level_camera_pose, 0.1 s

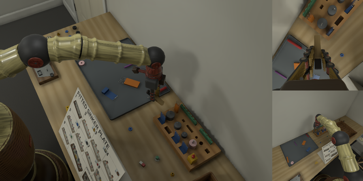R 72 1038 716, 4 100 6, -33 7 -94, 19. Base. Camera 1196, -1 81 58, 100 1 0
R518760429504600506467507406019 B500500500

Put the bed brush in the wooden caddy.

R526757421512598518434522428009
